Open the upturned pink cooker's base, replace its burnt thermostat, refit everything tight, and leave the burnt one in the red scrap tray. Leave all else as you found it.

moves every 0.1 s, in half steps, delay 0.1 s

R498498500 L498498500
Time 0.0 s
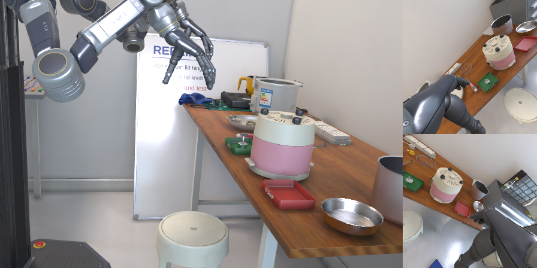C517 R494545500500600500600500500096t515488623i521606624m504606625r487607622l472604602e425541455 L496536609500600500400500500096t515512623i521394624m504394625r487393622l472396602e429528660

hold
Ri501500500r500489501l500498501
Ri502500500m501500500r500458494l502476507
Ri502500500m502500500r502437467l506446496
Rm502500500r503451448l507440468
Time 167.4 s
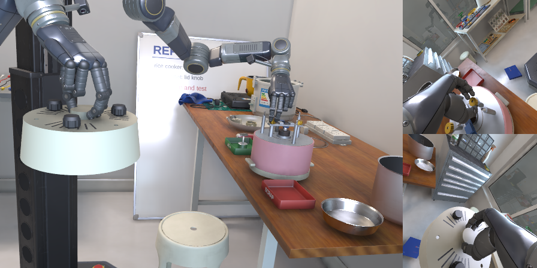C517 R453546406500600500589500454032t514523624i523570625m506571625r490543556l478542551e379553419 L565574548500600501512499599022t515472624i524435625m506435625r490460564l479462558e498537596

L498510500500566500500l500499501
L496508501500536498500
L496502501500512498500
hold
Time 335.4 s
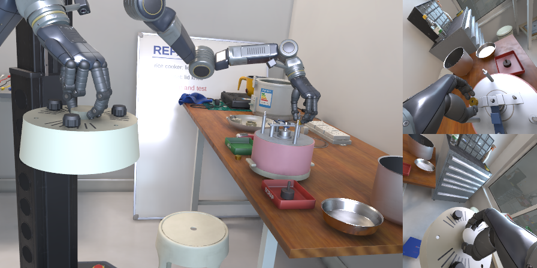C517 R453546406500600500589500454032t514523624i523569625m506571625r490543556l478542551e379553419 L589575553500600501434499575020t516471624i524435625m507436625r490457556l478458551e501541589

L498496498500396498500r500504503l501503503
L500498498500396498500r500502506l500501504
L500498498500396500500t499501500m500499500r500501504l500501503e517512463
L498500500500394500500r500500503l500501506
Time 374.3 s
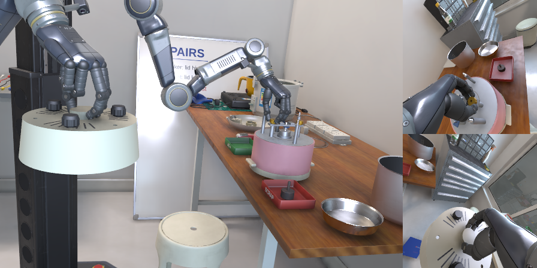C517 R453546406500600500589500454032t514523624i523569625m506571625r490543556l478542551e379553419 L566576548500600500422500563015t516468624i523438624m506438625r490458556l478459551e485565548

hold
hold
L500498502500496500500t498490497i500504499m500505498r500499500
L500498500500490500500t499497499i500501499m500502499r500499500
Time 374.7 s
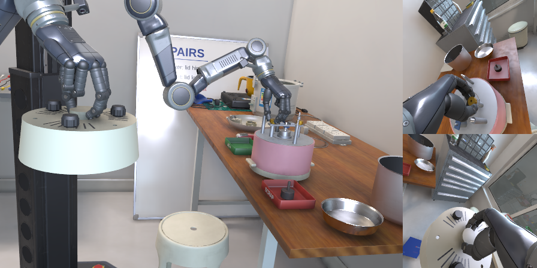C517 R453546406500600500589500454032t514523624i523569625m506571625r490543556l478542551e379553419 L566576548500600500425500566015t516468624i523438624m506438625r490458556l478458550e486564548

L500496500500474502500t500501500i500499500m500499500r500501500
L500494500500458502500t500502500i500498500m500498500r500501500
L500492500500436500500i500498500
L498490500500416500500
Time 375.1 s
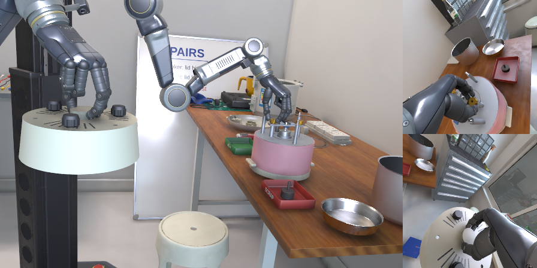C517 R453546406500600500589500454032t514523624i523569625m506571625r490543556l478542551e379553419 L566575548500600500411500546019t516471625i524436624m506436625r490458556l478458550e484565547

L496492499500410500500
L498496500500408500500i500502500
L500500500500408500500t500501500i500501501r500501504l501502502
L500500500500408500500t499501500i500500501l500502505
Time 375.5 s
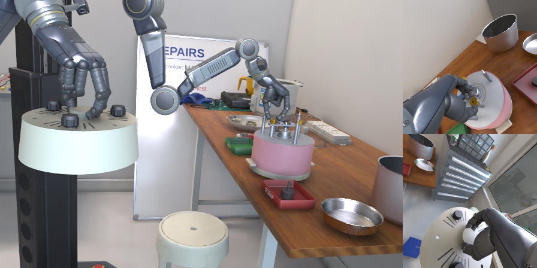C517 R453546406500600500589500454032t514523624i523569625m506571625r490543556l478542551e379553419 L566574548500600500402500480019t516470624i524436624m506435625r490458556l478458550e477567543

L500500500500408500500i500499501m500499500r500501507l500501504
L500498502500408500500i500499500l500501505
L498498502500406502500i500499500r500500504
L498500502500410500500l501500504
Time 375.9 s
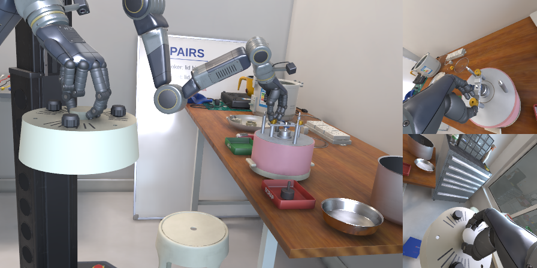C517 R453546406500600500589500454032t514523624i523569625m506571625r490543556l478542551e379553419 L566574548500600499437500422021t515471624i524436625m506435625r490460563l478461557e481564537

L498506502500426500500r500500502l501500502
L498510502500444500500
L498508502500468500500
hold
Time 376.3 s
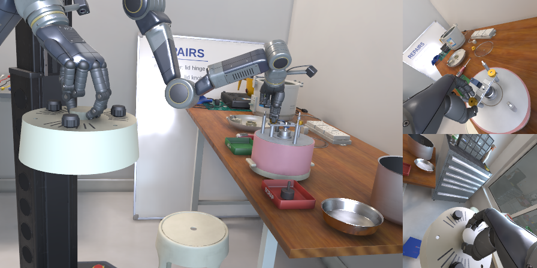C517 R453546406500600500589500454032t514523624i523569625m506571625r490543556l478542551e379553419 L566575547500600500483500402021t515471624i524435625m506435625r490460566l479461559e490559530

hold
hold
Lt500495500i500505500m500504500
hold
Lt500499500i500502500m500502500
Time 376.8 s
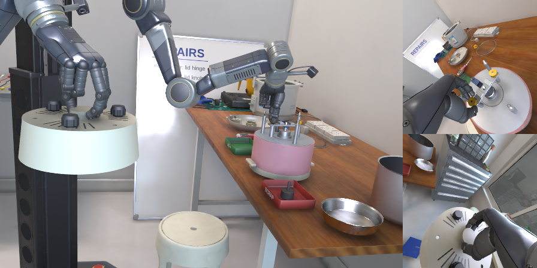C517 R453546406500600500589500454032t514523624i523569625m506571625r490543556l478542551e378553419 L566576548500600500484500401020t515471625i524436625m506435625r490460566l479461559e491558529

Lt500494498i499501499m500500499
Lt501489496i499504498m500503498r500500497l500500498
Lt501485495i499506498m500505498
L498498502500512500500r500500497l501500497
L498498502500534500500t501491498i499505499m500503499r500500497
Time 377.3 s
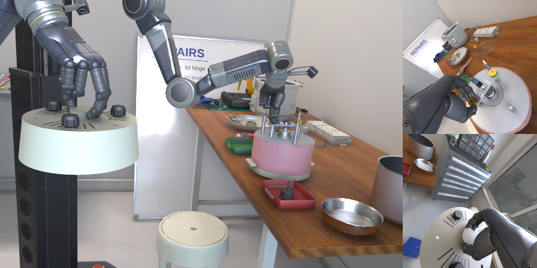C517 R453546406500600500589500454032t514523624i523569625m506571625r490543556l478542551e378553419 L566576547500600500484500401016t515468624i523437625m506438624r490460564l479461558e491558529

L498498502500558500500l501499498
L498500502500578500500r500500497l500500498
L498500502500590500500l500500498
L498500502500592500500t501490497r500500497l500500498
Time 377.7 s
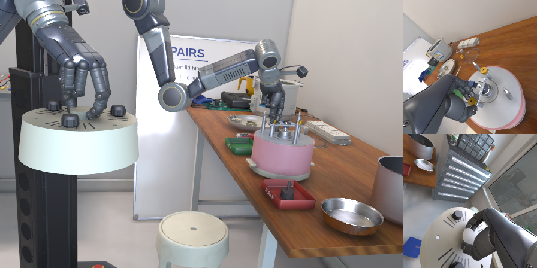C517 R453546406500600500589500455032t514523624i523569625m506571625r490543556l478542551e378553419 L566576548500600500447500415016t515469624i523438625m507438624r490460560l479460555e484563534

L498500502500592500500
L498500502498592500500r499499498l500499498
L498500502498592500500t500490497i500506498
L498500502500592498500t500488497m499503499l500499499
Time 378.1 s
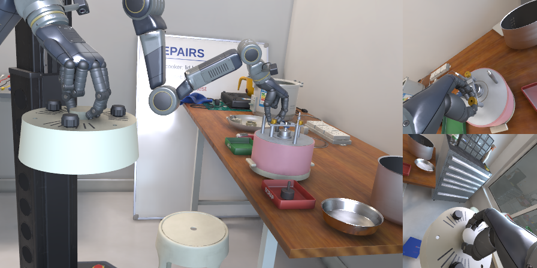C517 R453546406500600500589500454032t514523624i523569625m506571625r490543556l478542551e379553419 L566576548499600500405499469016t516468624i523437625m507438624r490460558l479460552e476567542

L498500502500594498500t500487496i499507498m499504499r500499499l500499499
L498500502500594500500
Rt502527491i499487496 L500500502500584500500t500487496i499508498m500505499r500498499l500499499
L500500502498566500500
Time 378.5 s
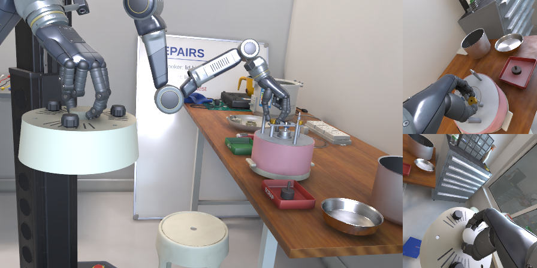C517 R453546406500600500589500454032t514523624i523569625m506571625r490543556l478542551e379553419 L566576548500600500407500537015t516467624i524437625m506438625r490458556l478459551e480566546

L500498502498544500500
L498498500500520500500
hold
hold
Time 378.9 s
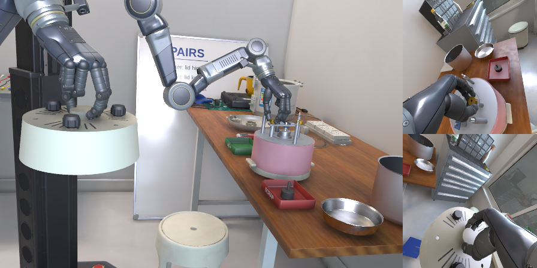C517 R453546406500600500589500454032t514523624i524569625m506571625r490543556l478542551e379553419 L566576548501600500425501566014t517468624i524438625m506439625r490457556l478458551e487564548

L500500500500496502500t498490497i499506498m500503498
L500500500500490502500t499497499i499502499m500501499
L500496500500476500500t500501500i500499500m500499500
L500494500500458500500t500502500i500497500m500498500
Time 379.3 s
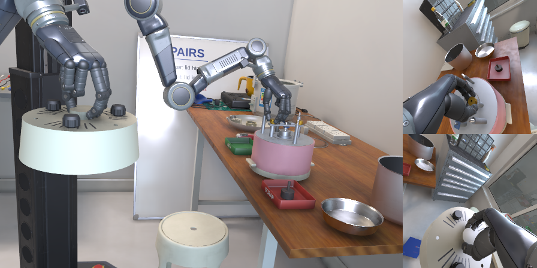C517 R453546406500600500589500454032t514523624i524569625m506571625r490543556l478542551e379553419 L566576548500600500423500564015t516468624i525438625m506439624r490457556l478458551e486564548

L498490500500436500500i500497500m500497500
Rt504527492 L498490500500418500500
L498492500500410500500
L498496500500408500500r500502502l500501502
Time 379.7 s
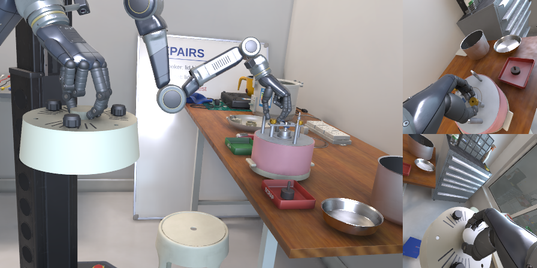C517 R453546406500600500589500454032t514523624i524569625m506571625r490543556l478542551e379553419 L566574548500600500403500523020t516471624i524435625m506436625r490457556l478458551e480566545

L498498500500408500500t499501500r500501504l500501503
L500500500500408500500r500503505l501502506
L500500500500408500500i499500500r500501506l501501503
L500500502502408500500m501499501
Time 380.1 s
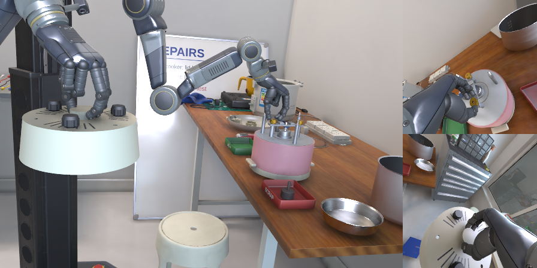C517 R453546406500600500589500454032t514523624i524569625m506571625r490543556l478542551e379553419 L566574548500600499410499456021t516471624i524435625m506435625r490459560l478460554e478566540

L498500502502406502500r500499503l500500502
L498500502500410500500r500500502
L498504502500426500500r500500502
L498510502500444500500l500500502
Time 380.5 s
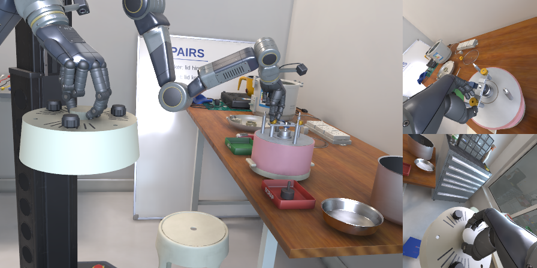C517 R453546406500600500589500454032t514523624i524569625m506571625r490543556l478542551e379553419 L566574547500600500459500409022t515471624i523434625m507434626r490459565l478460557e487561532

L499508504500468500500
hold
Ll501501501
hold
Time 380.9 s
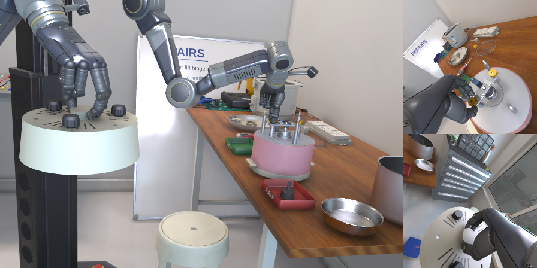C517 R453546406500600500589500454032t514523624i524569625m506571625r490543556l478542551e378553419 L566576548500600500484500401022t515472624i523434625m507434626r490459566l478460559e491558529

L500500500t500496500i500504500m500505500
Li500505500
Lt500499500i500501500m500501499
Lt500495498i500501499m499503498r500500499l500500499
